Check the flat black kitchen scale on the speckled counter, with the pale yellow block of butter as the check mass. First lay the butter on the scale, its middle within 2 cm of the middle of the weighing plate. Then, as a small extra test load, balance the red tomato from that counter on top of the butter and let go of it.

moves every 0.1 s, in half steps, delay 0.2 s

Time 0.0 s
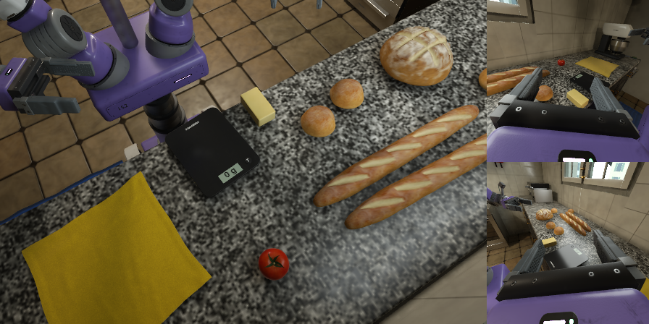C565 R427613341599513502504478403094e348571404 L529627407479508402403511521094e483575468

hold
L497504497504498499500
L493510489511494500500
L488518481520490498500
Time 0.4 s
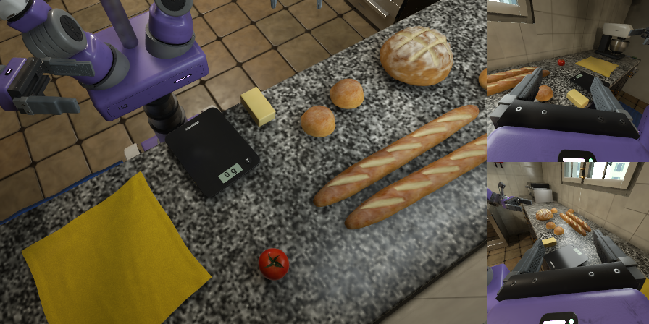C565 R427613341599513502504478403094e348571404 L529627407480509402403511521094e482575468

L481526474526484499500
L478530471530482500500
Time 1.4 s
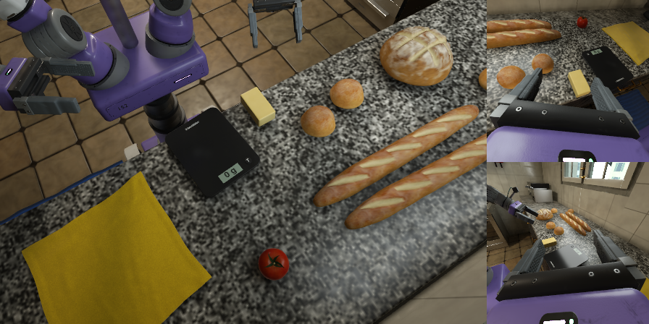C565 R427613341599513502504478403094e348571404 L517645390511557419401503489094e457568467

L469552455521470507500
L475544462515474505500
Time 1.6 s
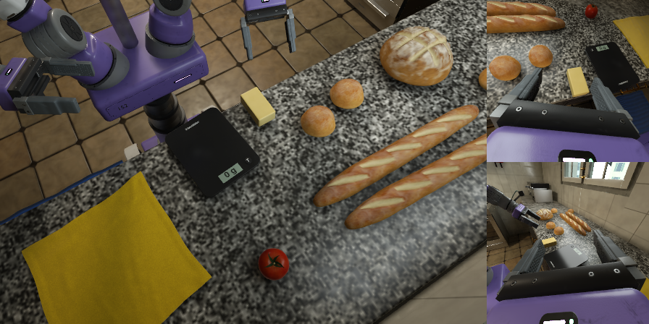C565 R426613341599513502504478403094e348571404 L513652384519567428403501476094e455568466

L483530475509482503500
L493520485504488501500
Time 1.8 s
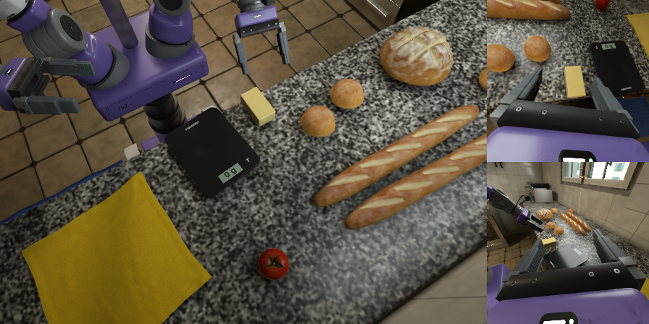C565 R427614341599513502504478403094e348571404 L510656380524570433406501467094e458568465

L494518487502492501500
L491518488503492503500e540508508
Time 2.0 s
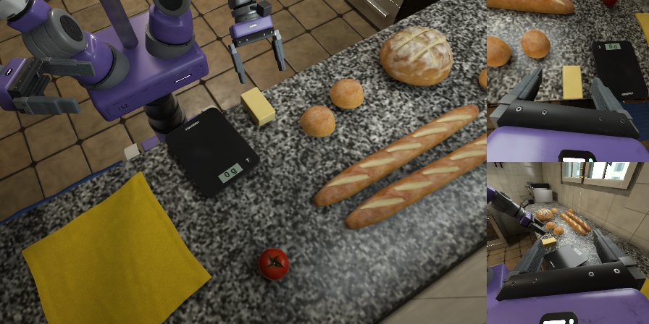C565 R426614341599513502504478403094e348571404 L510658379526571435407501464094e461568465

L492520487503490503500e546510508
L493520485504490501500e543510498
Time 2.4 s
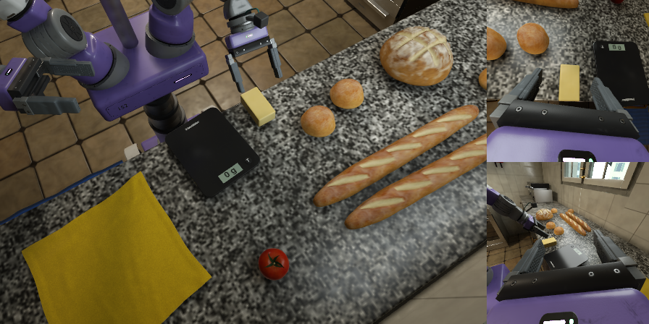C565 R427614341599513502505478403094e348572404 L508662376529573438409500458094e470570465

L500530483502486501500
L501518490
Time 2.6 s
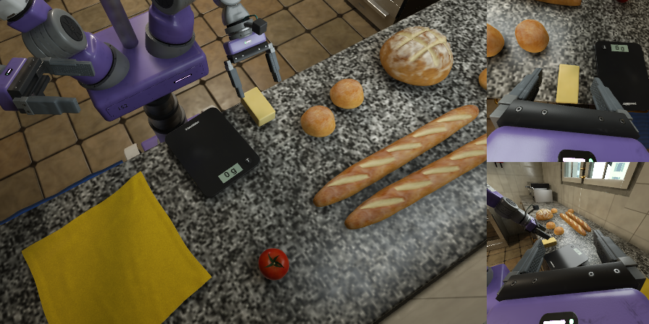C565 R426613341599513502504478403094e348572404 L508665374532574440412500453094e475571463

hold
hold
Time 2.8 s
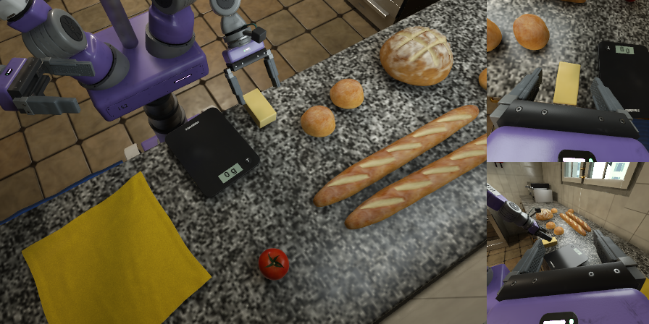C565 R427614341599513502504478403094e348572404 L508667373534574442413500450094e478572460

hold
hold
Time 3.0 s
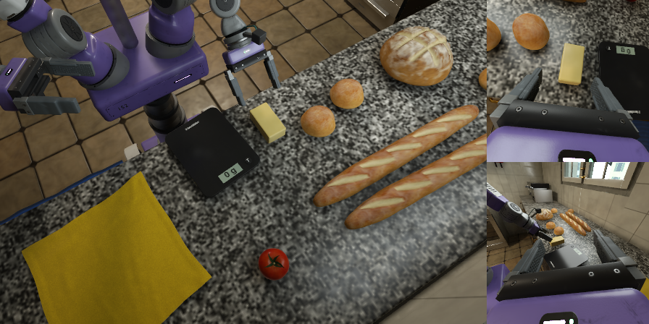C565 R426613341599513502504478403094e348572404 L508667373534574442413500450094e478572460

L505502480
L511506462
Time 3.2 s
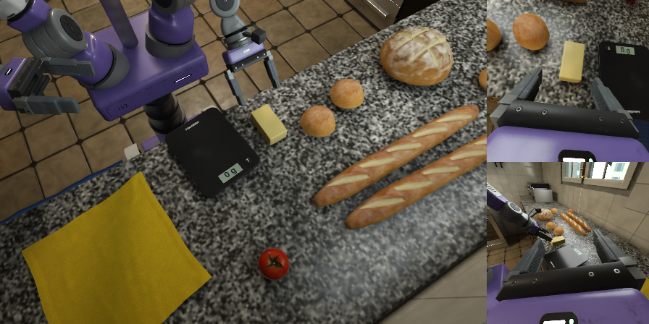C565 R427613341599513502504478403094e348572404 L508667372534574442413500450094e478572460

L520522450
L525538447500498500500
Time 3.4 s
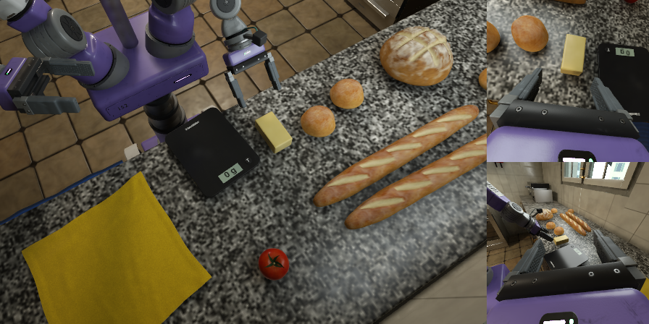C565 R426613341599513502504478403094e348572404 L509668367534574442413500450094e481573458

L522542457
L514534471498500499494
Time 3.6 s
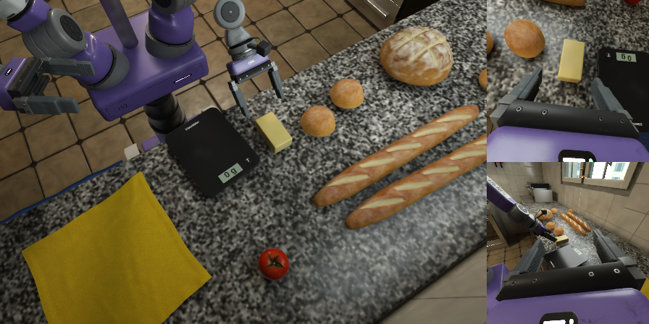C565 R427614341599513502504478403094e348572404 L512673362534574442414500450094e489577452

L508522484498500499500
L506514489500500500482
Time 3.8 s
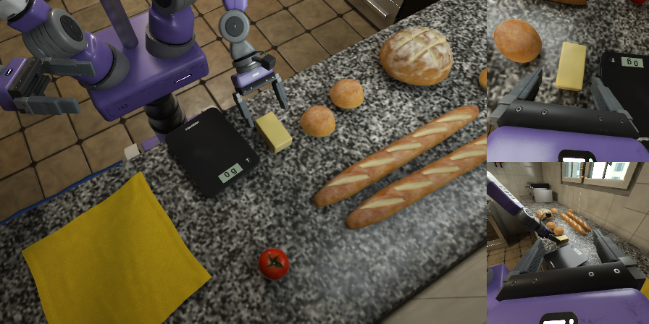C565 R427614341599513502504478403094e348572404 L514676359534574442414500450094e493580448

L505510491500500500500
L505512493500500500487
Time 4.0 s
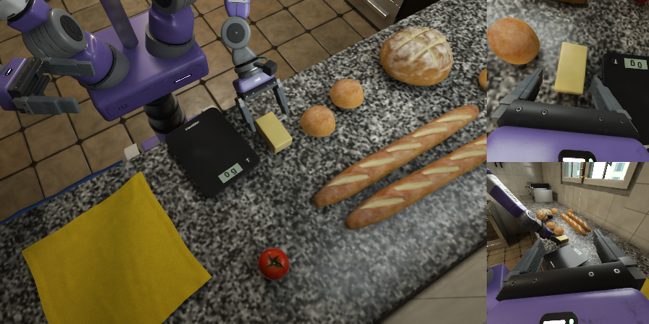C565 R426613341599513502504478403094e348572404 L514678358534574442414500450076e495582446

L504512495
L506512496
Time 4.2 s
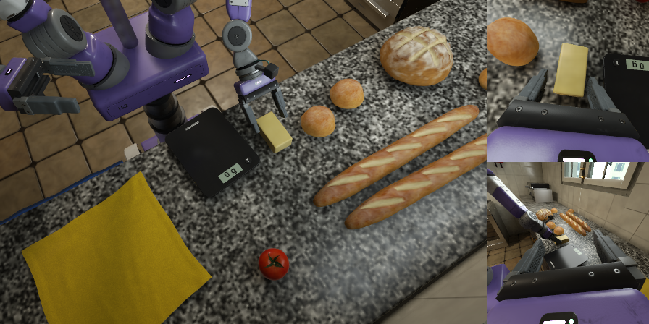C565 R427613341599513502504478403094e348571404 L514678357534574442413500450064e497582445

hold
hold
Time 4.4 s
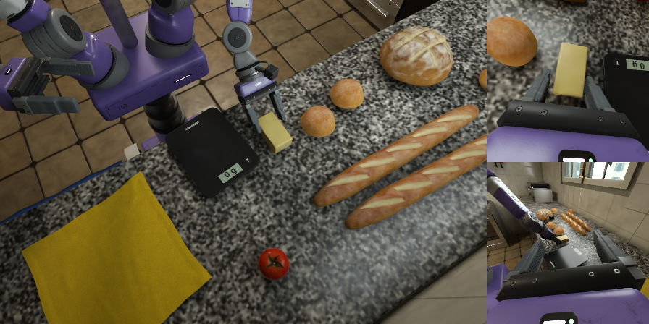C565 R426614341599513502504478403094e348571404 L515680357534574442413500450064e498583444

hold
L500498500
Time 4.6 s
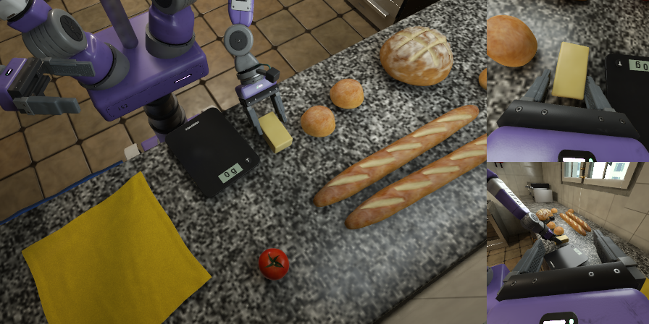C565 R427614341599513502505478403094e348572404 L515680357534574442414500450064e498584444

L501500498500500500497
hold
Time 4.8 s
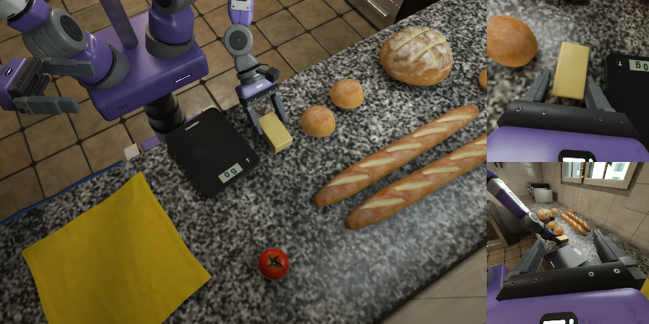C565 R426613341599513502504478403094e348572404 L515680357534574442414500450064e498584444

L500500500
hold
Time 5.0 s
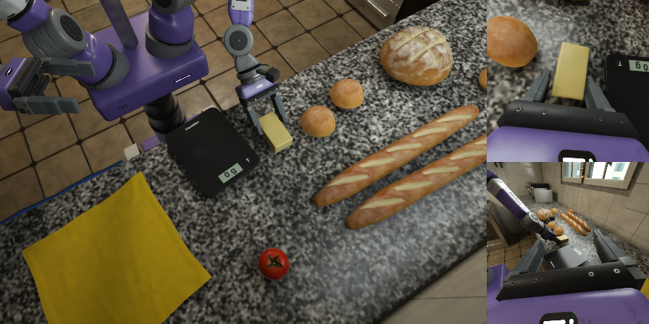C565 R427614341599513502504478403094e348572404 L515680357534574442414500450061e498584444

L500500500500500500497
L500500500
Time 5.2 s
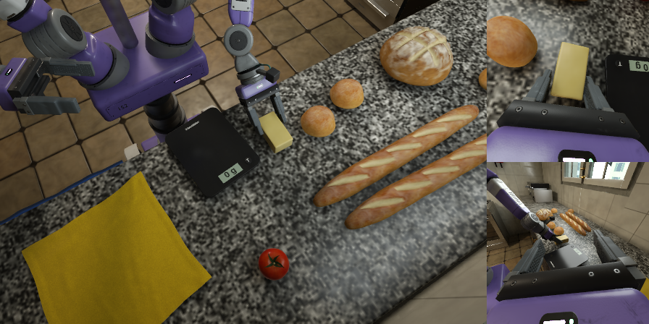C565 R426613341599513502504478403094e348572404 L515680357534574442414500450060e498584444

L500500500500500500497
hold
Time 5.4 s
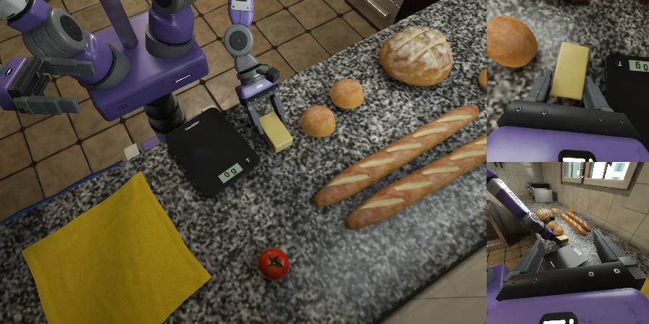C565 R427613341599513502504478403094e348572404 L515680357534574442414500450057e498584444

L500500500500500500497
L500500500500500500497
L500498500500500500497
L496484499500500500497
L487468495500500500497
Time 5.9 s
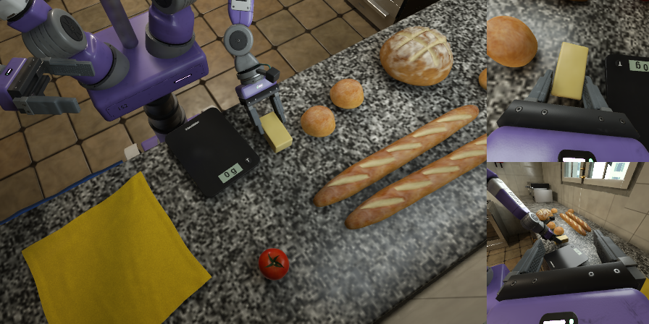C565 R427613341599513502504478403094e348572404 L515680357534574442414500450057e498584444

L469454487500498500497
L449450478500496500500
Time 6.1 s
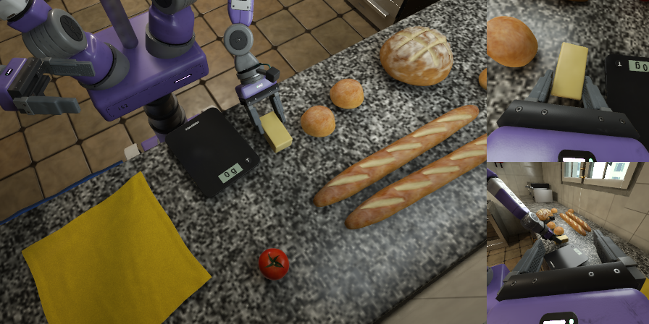C565 R427614341599513502505478403094e348572404 L514677356534574442414500449057e495582445

L430458469500494500497
L419472465500494500497
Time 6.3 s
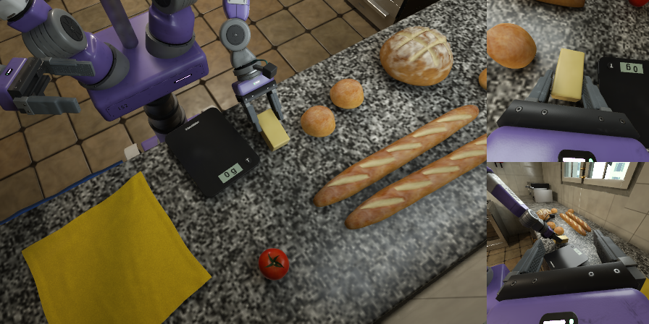C565 R427613341599513502504478403094e348572404 L511673355535574442414500449057e492579445

L416484462500494500500
L412492460500494500500
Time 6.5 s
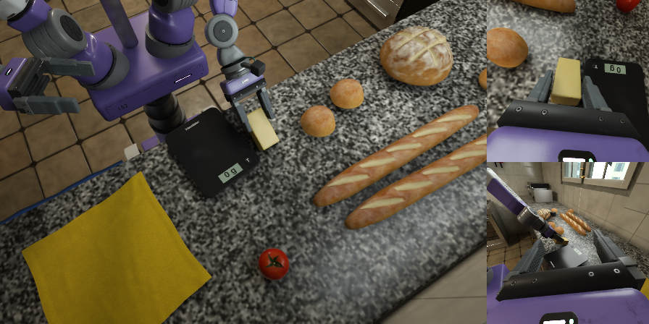C565 R427613341599513502504478403094e348572404 L503669351536574443416500446057e490579442

L412500460499496502500
L417504464497496501500
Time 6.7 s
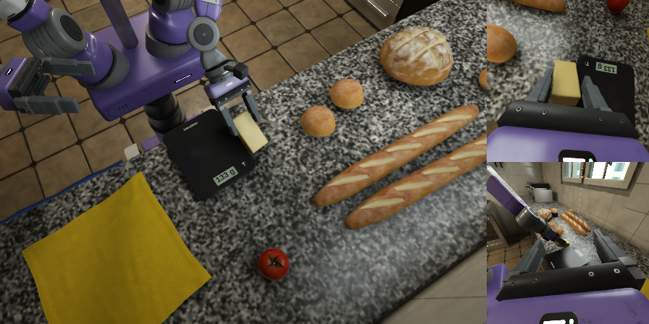C565 R427613341599513502504478403094e348572404 L492667346539574445418501443057e489580436

L434506470497498503497
L457508478499498502497
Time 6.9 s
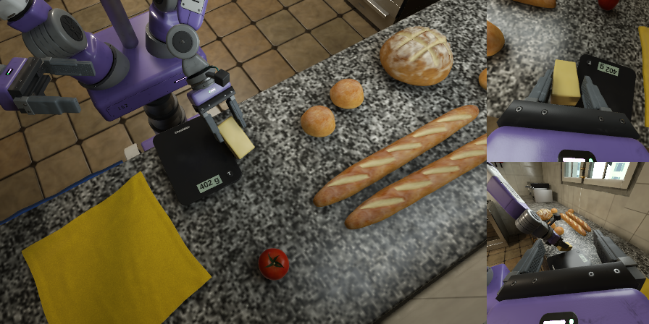C565 R427613341599513502504478403094e348571404 L485667344540574446419502442055e488581429

L480508491499500502497
L494504498499500502497
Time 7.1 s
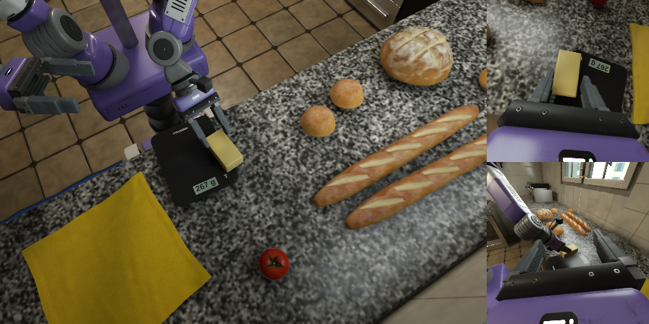C565 R426614341599513502504478403094e348572404 L478668340540574446419501441050e487582425

L502500501500500500497
L501500498500500500497
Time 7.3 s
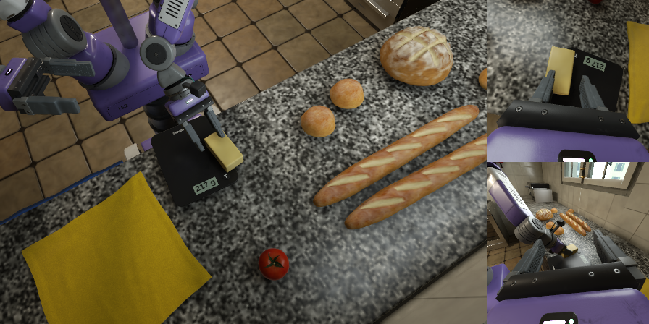C565 R427613341599513502504478403094e348572404 L477669340540574446419500441047e487583424

L500500500500500500497
L500500500500500500497
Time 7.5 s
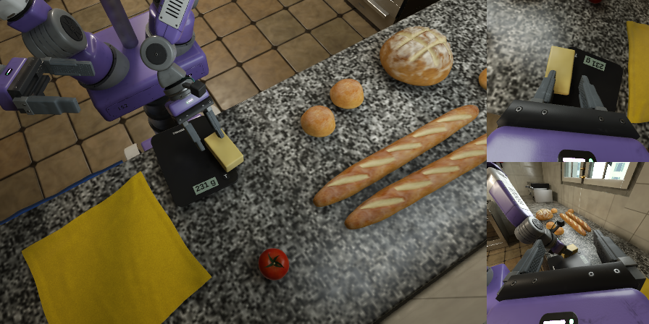C565 R426613341599513502504478403094e348572404 L477669340540574446419500441044e487583424

L500500500500500500497
L500500500500500500497
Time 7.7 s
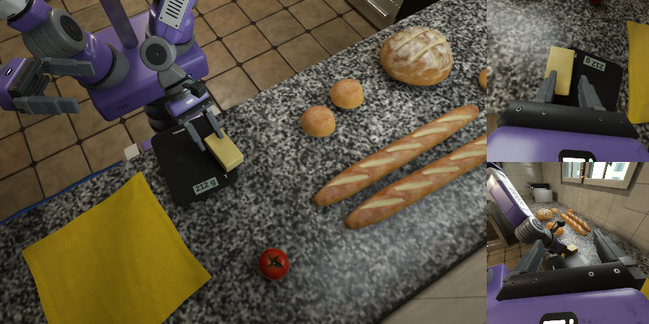C565 R427614341599513502504478403094e348572404 L477669340540574446419500441041e487583424

L500500500500500500497
L500500500500500500497
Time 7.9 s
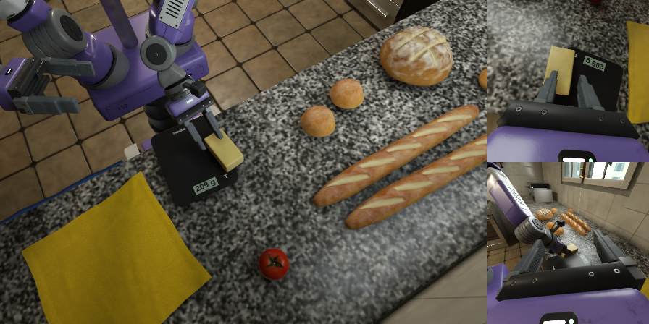C565 R427613341599513502505478403094e348572404 L477669340540574446419500441038e487583424

L500500500500500500497
L500500500500500500497
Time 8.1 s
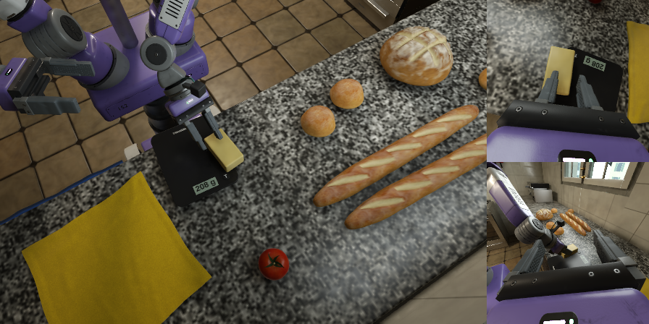C565 R427614341599513502505478403094e348572404 L477669340540574446419500441035e487583424

L500500500500500500497
L500500500500500500497
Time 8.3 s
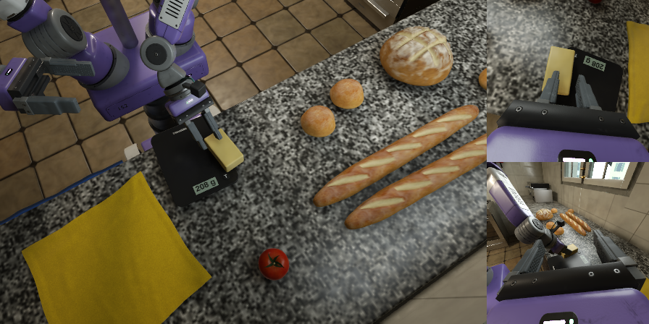C565 R427613341599513502505478403094e348572404 L477669340540574446419500441032e487583424

L500500500500500500497
L500500500500500500497
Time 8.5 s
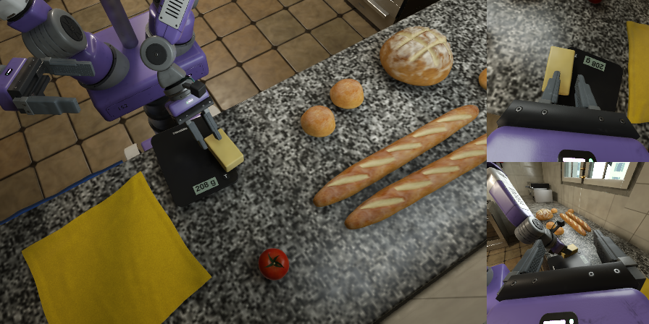C565 R427614341599513502504478403094e348572404 L477669340540574446419500441029e487583424

L500500500500500500497
L500500500500500500497
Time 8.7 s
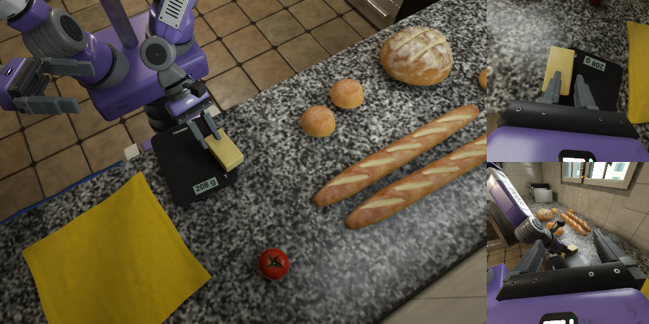C565 R427613341599513502504478403094e348572404 L477669340540574446419500441026e487583424

L500500500500500500497
L500500500500500500497
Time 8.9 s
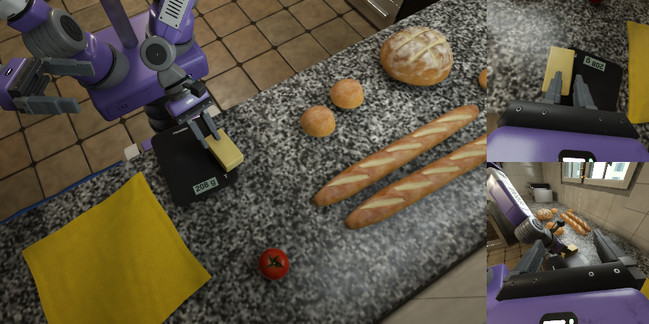C565 R427613341599513502504478403094e348572404 L477669340540574446419500441023e487583424

L500500500500500500497
L500500500500500500497
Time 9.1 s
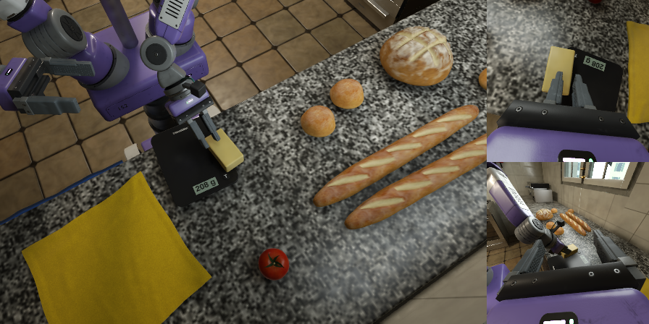C565 R427613341599513502504478403094e348572404 L477669340540574446419500441020e487583424

L500500500500500500497
L500500500500500500497
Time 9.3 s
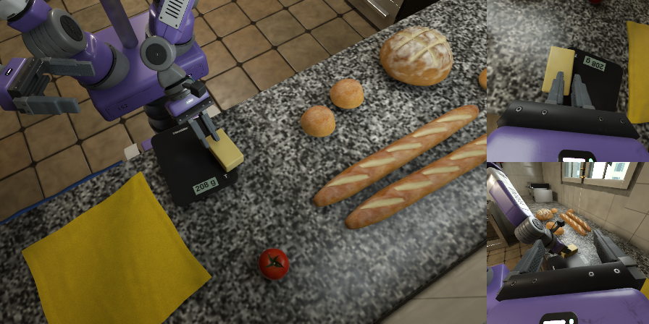C565 R427613341599513502504478403094e348572404 L477669340540574446419500441017e487583424

L500500500500500500497
L500500500500500500497
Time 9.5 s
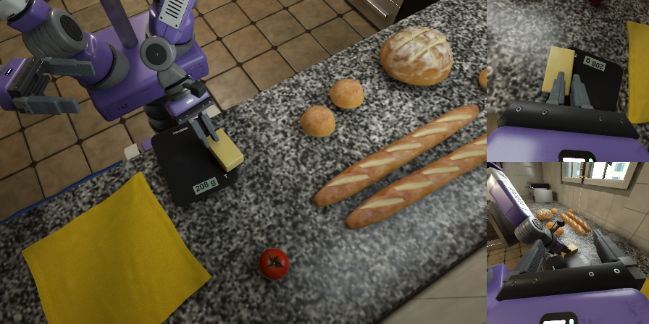C565 R427613341599513502504478403094e348572404 L477669340540574446419500441014e487583424

L500500500500500500497
L500500500500500500497
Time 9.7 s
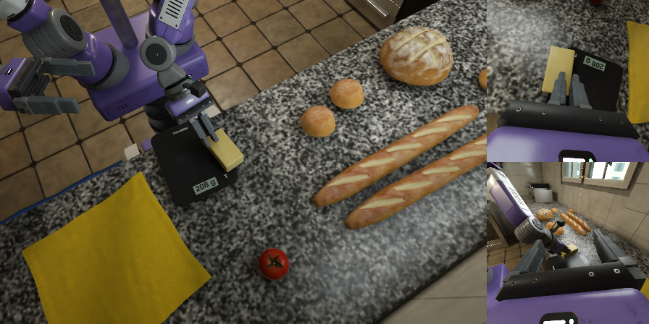C565 R427613341599513502504478403094e348572404 L477669340540574446419500441011e487583424

hold
L500500500500500500497
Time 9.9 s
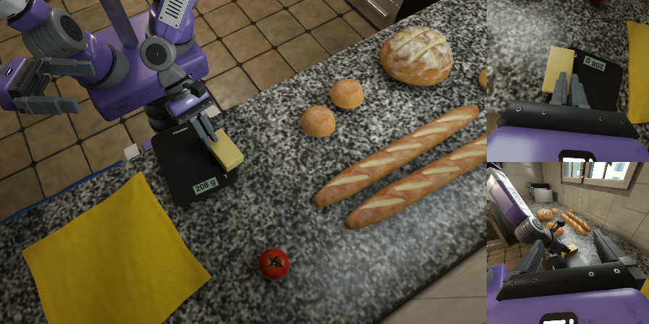C565 R427613341599513502504478403094e348572404 L477669340540574446419500441007e487583424

hold
R501510496501498503500 L502494501498500499510
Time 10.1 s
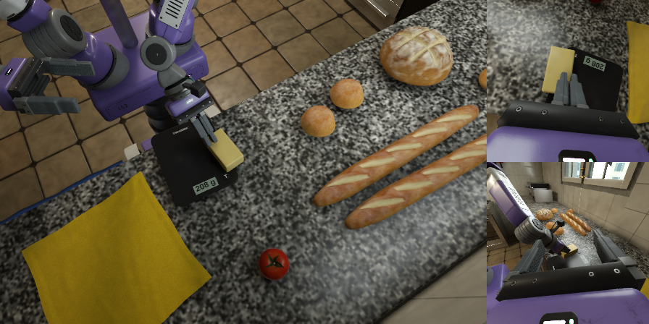C565 R427613341599513502504478403094e348572404 L477669340540574446419500441000e487583424

R504528489504496508500 L504480501497500497500
R508552477504492514500 L506472500495500496540
